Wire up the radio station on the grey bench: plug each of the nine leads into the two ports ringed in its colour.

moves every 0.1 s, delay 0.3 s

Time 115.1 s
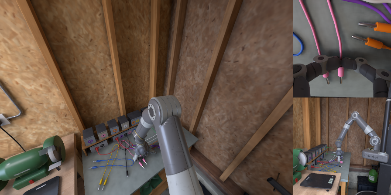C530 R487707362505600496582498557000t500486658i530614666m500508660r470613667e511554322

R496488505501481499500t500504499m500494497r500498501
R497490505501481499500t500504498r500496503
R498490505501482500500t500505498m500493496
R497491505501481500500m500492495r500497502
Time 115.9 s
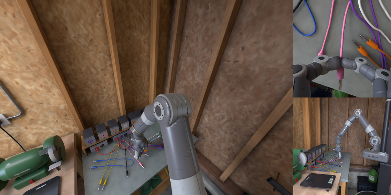C530 R485695366506600503544495590000t500487658i530612668m500508660r470609669e516548315

Rt500508496m500488493r500498502
R500500500t500508495i500501499m500487492r500496503
Rt500506496i500498502m500490494r500492505
R499500501500498500500i500496503r500494504
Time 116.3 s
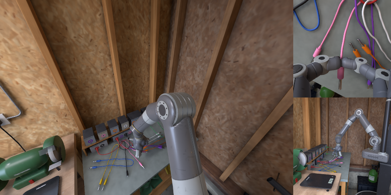C530 R484692367506600505529493596000t500487658i530613667m500508660r470608669e518547314

R497499505500490500500i500495503r500495503
R494497510501481500500r500496502
R492495514502474501500t500507496m500489493r500498501
R491493516502470501500t500508495i500496502m500487492r500498500
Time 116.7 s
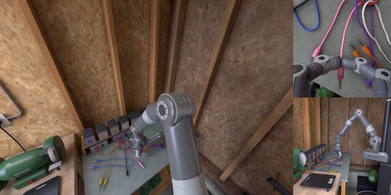C530 R484692368505600505526494596000t500487658i530611668m500508660r470602673e518547315

R491493517502469501500t500509495i500494503m500485491r500498500
R490494517502469502500t500510494i500493504m500483489r500498501
R490495517501469502500t500512493i500494503m500481488r500497501
R491496518501469502500t500513492i500494503m500480486
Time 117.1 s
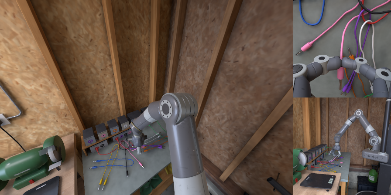C530 R480690374501600509484491598000t500487658i530606671m500508660r470599675e521548317

R491497518501469502500m500479486
R490497518501468502500i500496502e520515517
R490499518501468502500i500497501e521518520
R490501518500469502500e518521521
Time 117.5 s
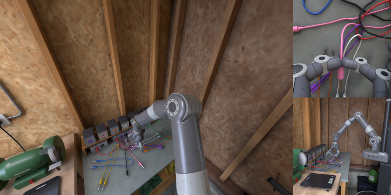C530 R476688381495599510445489583000t500488658i530599674m500508660r470596676e528551321

R490504518500469503500e515524521
R491507517500469503500e513526521
R492509515500468502500e510529522
R493512514500468502500
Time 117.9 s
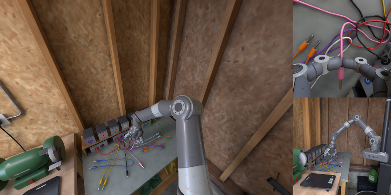C530 R470688390487599505410486542000t500488658i530595676m500508661r470595676e536559330

R493516512499469502500
R495518509499469502500
R496518507499470502500
R496517506499472501500
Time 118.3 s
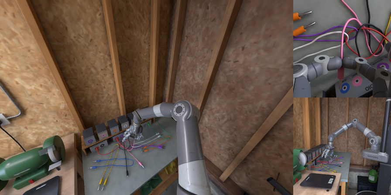C530 R467692397483598496402482494000t500488658i530595676m500508661r470595676e541572340

R494514508500480500500
R493511511500490500500
R495505507500496500500
Rt500512492i500499500m500481487r500499501
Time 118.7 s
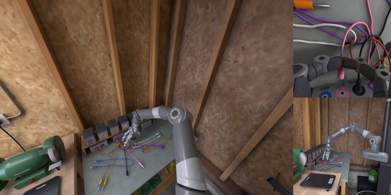C530 R465700400484598487414479453000t500488658i530595676m500508661r470595676e539585347

R500500500t500509495i500498501m500486492r500498501
Rt500506496m500489494
hold
Ri500501500
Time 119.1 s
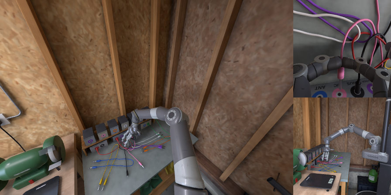C530 R463702402485598486417479448000t500488658i530595676m500508661r470595676e536590350

Rr500501500
hold
hold
R497499504500499500500t500506497m500491495
